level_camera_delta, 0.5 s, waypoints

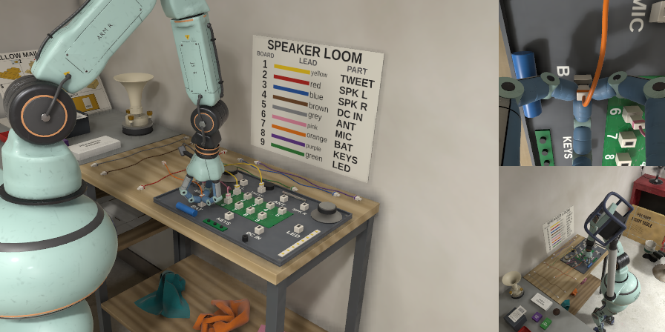R -111 582 1123, -10 98 16, 95 4 32, 6, tips 0 -12 132, 13 9 132, -4 3 128. Base. Camera 603, 1 39 92, 100 -2 0

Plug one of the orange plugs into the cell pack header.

R500502501500500500507t500495500i501500499m496502500 B500500500
